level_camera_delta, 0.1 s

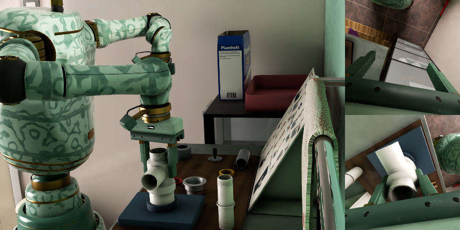R -53 392 987, 0 100 0, -88 0 47, 55. L -54 360 1588, 0 100 0, 14 0 99, 110. Base. Camera 514, -2 26 97, 100 6 0

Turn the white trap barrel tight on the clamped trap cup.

R500500500500494500487 L500500500500500500500 B500500500
